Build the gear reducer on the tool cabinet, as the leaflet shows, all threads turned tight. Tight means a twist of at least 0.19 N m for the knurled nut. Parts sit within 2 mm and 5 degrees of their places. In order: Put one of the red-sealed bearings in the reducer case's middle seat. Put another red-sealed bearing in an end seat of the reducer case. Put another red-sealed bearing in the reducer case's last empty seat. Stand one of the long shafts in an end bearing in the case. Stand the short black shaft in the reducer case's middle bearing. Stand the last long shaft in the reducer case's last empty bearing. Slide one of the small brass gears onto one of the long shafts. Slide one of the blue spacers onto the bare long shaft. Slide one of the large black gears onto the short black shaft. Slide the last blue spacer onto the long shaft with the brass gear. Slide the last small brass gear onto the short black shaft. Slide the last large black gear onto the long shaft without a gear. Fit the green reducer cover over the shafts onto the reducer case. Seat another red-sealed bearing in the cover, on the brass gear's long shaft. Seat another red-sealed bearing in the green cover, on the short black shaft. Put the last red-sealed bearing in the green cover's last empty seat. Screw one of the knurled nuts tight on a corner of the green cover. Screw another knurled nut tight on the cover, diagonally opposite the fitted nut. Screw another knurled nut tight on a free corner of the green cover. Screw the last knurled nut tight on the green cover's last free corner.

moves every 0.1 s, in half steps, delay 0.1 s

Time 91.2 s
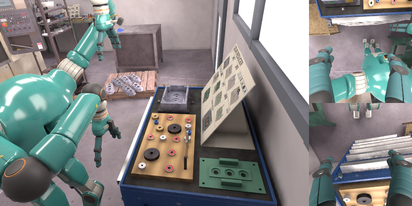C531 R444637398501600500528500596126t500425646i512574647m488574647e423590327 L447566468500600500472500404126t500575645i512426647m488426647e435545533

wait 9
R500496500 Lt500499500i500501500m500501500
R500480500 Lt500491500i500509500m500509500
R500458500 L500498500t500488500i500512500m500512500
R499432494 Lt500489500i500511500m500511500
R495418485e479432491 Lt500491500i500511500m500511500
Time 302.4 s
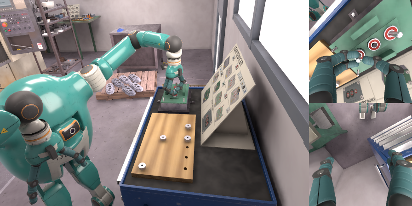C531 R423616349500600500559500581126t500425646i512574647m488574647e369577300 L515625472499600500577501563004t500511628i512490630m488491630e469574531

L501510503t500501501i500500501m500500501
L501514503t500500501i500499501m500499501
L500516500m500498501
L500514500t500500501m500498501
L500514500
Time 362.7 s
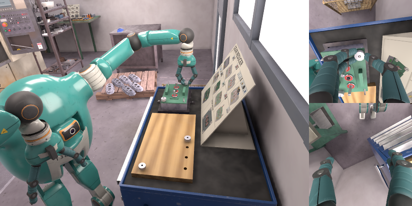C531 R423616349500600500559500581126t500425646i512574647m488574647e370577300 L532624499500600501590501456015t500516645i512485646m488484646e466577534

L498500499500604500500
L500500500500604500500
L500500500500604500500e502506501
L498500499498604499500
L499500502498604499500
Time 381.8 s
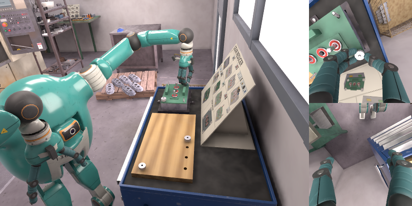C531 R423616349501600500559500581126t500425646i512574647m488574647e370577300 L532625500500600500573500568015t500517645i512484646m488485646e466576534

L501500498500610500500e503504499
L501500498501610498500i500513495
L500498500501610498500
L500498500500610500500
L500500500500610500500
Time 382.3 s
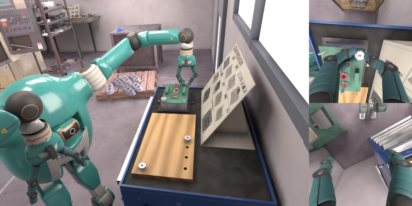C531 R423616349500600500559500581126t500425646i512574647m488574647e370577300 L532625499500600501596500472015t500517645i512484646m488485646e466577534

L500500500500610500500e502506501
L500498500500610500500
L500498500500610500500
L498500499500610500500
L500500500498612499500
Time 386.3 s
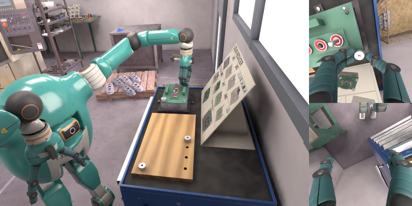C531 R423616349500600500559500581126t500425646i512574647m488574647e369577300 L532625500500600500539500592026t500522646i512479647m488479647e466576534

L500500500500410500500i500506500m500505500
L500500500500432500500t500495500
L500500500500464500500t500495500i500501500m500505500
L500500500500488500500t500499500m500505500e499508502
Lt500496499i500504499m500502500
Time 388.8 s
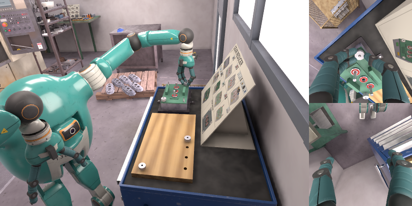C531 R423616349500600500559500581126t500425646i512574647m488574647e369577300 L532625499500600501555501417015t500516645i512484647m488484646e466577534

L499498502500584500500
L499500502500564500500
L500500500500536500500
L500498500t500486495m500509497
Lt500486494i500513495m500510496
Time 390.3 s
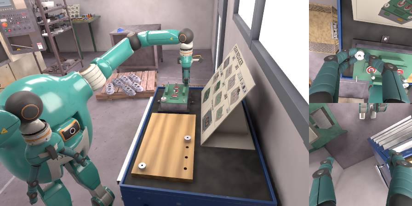C531 R423616349500600500559500581126t500425646i512574647m488574647e369577300 L532625499500600501484501401014t500516645i512484647m488485646e466577534

L497498501500586500500m500532482
L498498503500594500500
L498498503500592500500m500533482
L499498502500578500500
L501498503500560500500
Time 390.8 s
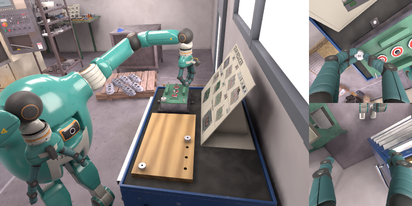C531 R423616349500600500559500581126t500425646i512574647m488574647e369577300 L531624499500600501421501439012t500515645i512486646m488485646e466577534

L501498503500534500500
Lt500464475m500533481
Lt500467477m500531483
hold
L499504502500506500500
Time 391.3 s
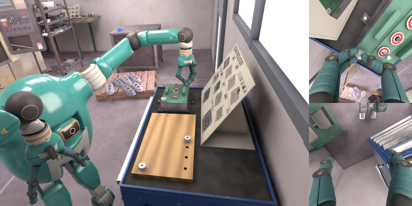C531 R423616349500600500559500581126t500425646i512574647m488574647e369577300 L531624499500600501407500463006t500510642i512487646m488486646e466577534

L499504502500524500500
L499504502500542500500e502508501
L499504502502532501500
hold
hold
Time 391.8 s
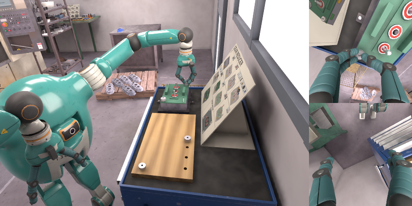C531 R423616349500600500559500581126t500425646i512574647m488574647e370577300 L531624499500600501402501482005t500510643i512488646m488487646e466578534

hold
L499504502499500502500t500470480i500527485m500527485
L499504502499496502500t500485492i500513493m500514493
Lt500505501i500496499m500498499
Lt500513503i500490501m500492501
Lt500515503i500488501m500490501
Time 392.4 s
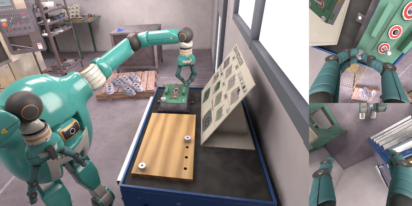C531 R423616349500600500559500581126t500425646i512574647m488574647e370577300 L531624499500600500402500480006t500510643i512488645m488486645e466578534

Lt500516504m500489502
Lt500513503i500496501m500495501
Lt500502500m500499500
Lt500498500i500501500m500502500
Lt500496499
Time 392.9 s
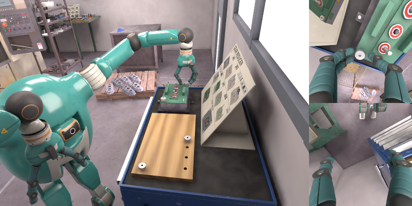C531 R423616349500600500559500581126t500425646i512574647m488574647e370577300 L531624500500600500402500481034t500528646i512477647m488476647e466578534

L500502500
hold
Lt500499500
hold
hold
L498480492500496500500
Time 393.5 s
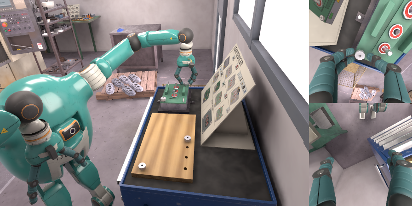C531 R423616349500600500559500581126t500425646i512574647m488574647e370577300 L531624500500600500402500481028t500523645i512478647m488478647e466578534

L497460479501492498500
L493460448501482498500
L491472415500470500500
L490488398499462502500
L489502395499460502500
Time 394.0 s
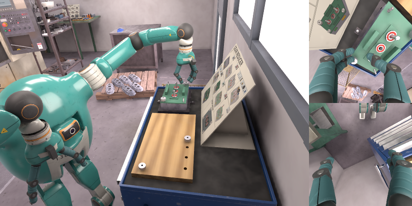C531 R423616349500600500559500581126t500425646i512574647m488574647e370577300 L530616486500600501407501464028t500523645i512478647m488478647e470575531

L489508395500462500500
L489510395500462500500
L489510395500460500500
L487510394500460500500e540480438
L487510394500460500500e535474435
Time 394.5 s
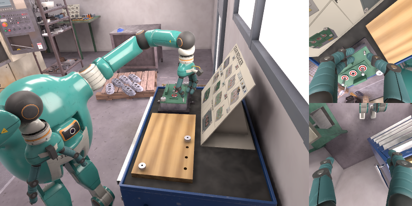C531 R423616349500600500559500581126t500425646i512574647m488574647e370577300 L526619457500600501426501433028t500523645i512478646m488478647e480571518

L489508395498460499500
L489510395497460501500
L489512395499462502500
L490510394500462500500
L489510395500460500500
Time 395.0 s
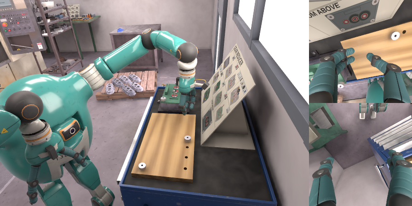C531 R423616349500600500559500581126t500425646i512574647m488574647e370577300 L523622428499600501455501411028t500523645i512478646m488478647e490566498

L490510398500462500500
L490510405498466499500e512492415
L493516429498474499500e506494435
L495520456500482500500
L499514480
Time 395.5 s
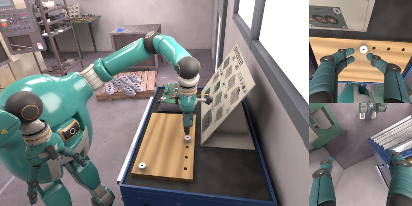C531 R423616349500600500559500581126t500425646i512574647m488574647e370577300 L520625404500600501483501401028t500523645i512478646m488478647e494564475

hold
L502500501498500499500
hold
hold
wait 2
L498520499
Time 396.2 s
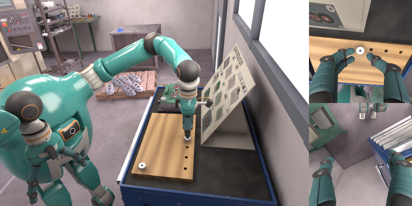C531 R423616349500600500559500581126t500425646i512574647m488574647e369577300 L520627403500600501485501401028t500523645i512478646m488478647e494565473

L499538497
L499540497
L500530500
L500518500
hold
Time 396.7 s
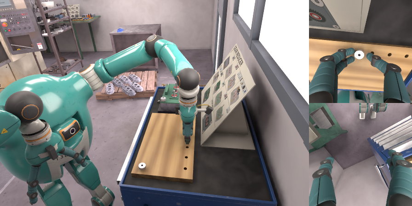C531 R423616349500600500559500581126t500425646i512574647m488574647e369577300 L520634402500600501485500401028t500523645i512478646m488478647e496567473

L500500500
Lt500496500i500504500m500505500
Lt500495500i500505500
Lt500495500m500505500
Lt500495500i500505500m500506500
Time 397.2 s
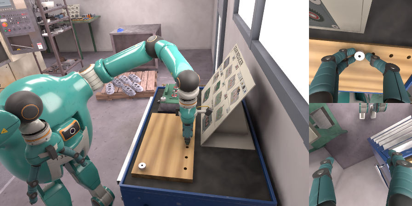C531 R423616349500600500559500581126t500425646i512574647m488574647e369577300 L520635403500600501485501401021t500520645i512481647m488482647e496568473

Lt500495500i500505500m500506500
Lt500500499i500505500m500501500
Lt500495498i500503499m500504498
Lt500489495i500506497m500508496
Lt500486495i500507496m500509496
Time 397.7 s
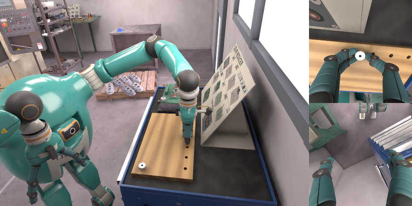C531 R423616349500600500559500581126t500425646i512574647m488574647e369577300 L520635403500600501485500401017t500519646i512484647m488484647e496568473

Lt500489496i500506497m500507497
Li500507498m500507498
hold
Lt500491497
L500496500
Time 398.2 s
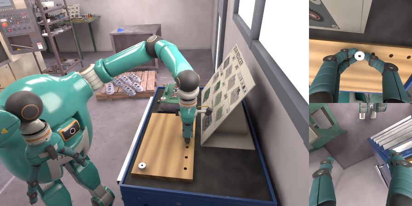C531 R423616349500600500559500581126t500425646i512574647m488574647e369577300 L520635403500600501485500401015t500517645i512483647m488484647e496568473

L500480504500496500500
L500460512500488500500
L495448537500462500500
L493448562500436500500
L491460580500420500500e478478574
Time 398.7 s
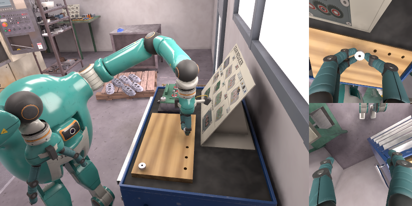C531 R423616349500600500559500581126t500425646i512574647m488574647e369577300 L520626408500600500505500400015t500517645i512484647m488485647e494565477

L491474584500414500500t500490496i500508497m500508497e475484579
L492482586502414501500t500489496i500509497m500509497e474492576
L492486586502414501500t500487495i500510496m500510496
L491488584502412501500i500511496m500511496
L492486586500412500500
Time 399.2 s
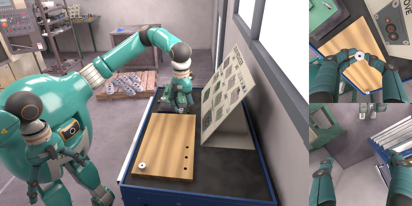C531 R423616349500600500559500581126t500425646i512574647m488574647e369577300 L518620431500600500575500434015t500516645i512484646m488485647e488562498

L493486584500412500500
L492486583502412501500
L492486583502412501500
L492486586502412501500
L492486586502412501500
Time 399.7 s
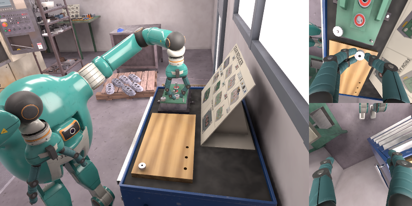C531 R423616349500600500559500581126t500425646i512574647m488574647e369577300 L516616454500600500599500511015t500517645i512484646m488485646e479568517

L492484586500412500500
L492486583500414500500
L492486583500414500500t500489496i500509497m500509497e466538542
L493486584502412501500t500491497i500507498m500507498e466536538
L492486586502412501500t500490496i500508497e464528534
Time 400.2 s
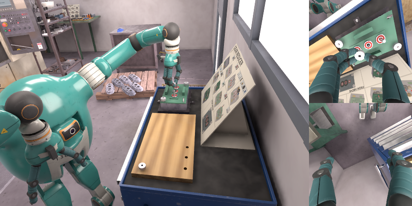C531 R423616349500600500559500581126t500425646i512574647m488574647e370577300 L514612477500600500560500580015t500517645i512484646m488485647e469577532

L492488586502412501500m500508497e457516534
L491494584500412500500t500491496m500508497e452504531
L493502581500416500500t500491497e442492531
L494514572500424500500e440482526
L495526549502448501500e453480517
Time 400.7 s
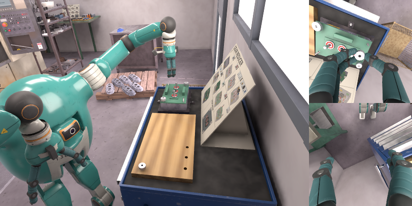C531 R423616349500600500559500581126t500425646i512574647m488574647e370577300 L512611500500600500483500599015t500517645i512484646m488485647e456580541

L496532524502474501500e470484509
L500522507e485492505
hold
hold
hold
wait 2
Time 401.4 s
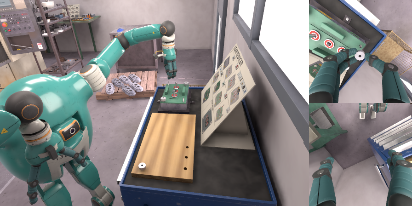C531 R423616349500600500559500581126t500425646i512574647m488574647e369577300 L511616505500600500466500594015t500517645i512484646m488485647e449577543

hold
L491512496e486494503
L482526495500498500500e476488504
L485526497e481492504
L494520498
hold
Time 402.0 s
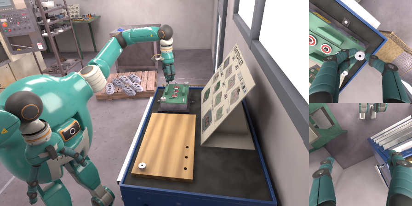C531 R423616349501600500559500581126t500425646i512574647m488574647e370577300 L508620505500600500465500594015t500517645i512484646m488485647e446576544

hold
hold
hold
L500506500
L500512500
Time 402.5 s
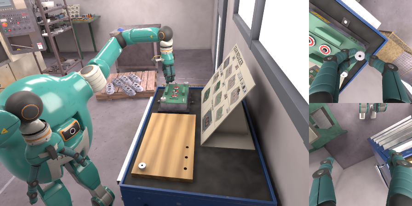C531 R423616349500600500559500581126t500425646i512574647m488574647e370577300 L508621505500600500465500594015t500517645i512484646m488485646e446576544

L500514500
L500512500t500490496i500507498m500506498
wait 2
Lt500489496m500507497
Li500508497
L498500499500504500500t500488495i500509497m500509497
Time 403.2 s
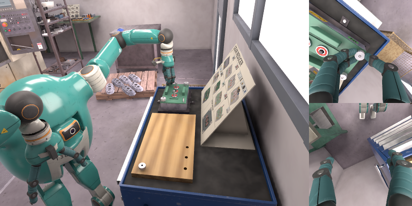C531 R423616349500600500559500581126t500425646i512574647m488574647e370577300 L509624505500600500465500594015t500517645i512484646m488485646e445576544

L500500500500524500500t500486495i500510496m500510497
L502500501500548500500t500485494i500511496m500511496
L502500501500576500500t500484494i500512496e503508502
L502500501500594500500m500511496
L502500501500602500500e504510500
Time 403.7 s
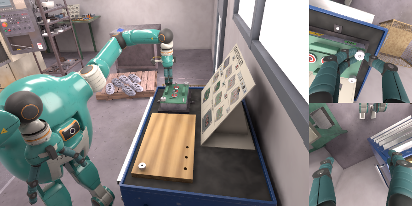C531 R423616349501600500559500581126t500425646i512574647m488574647e369577300 L509624505500600500508500600014t500516645i512484646m488485646e445576544

L500502500500604500500i500513495
L501500498500604500500
L500500500500604500500e504510500
L500500500501604498500t500484493m500512496
L500500500501604498500
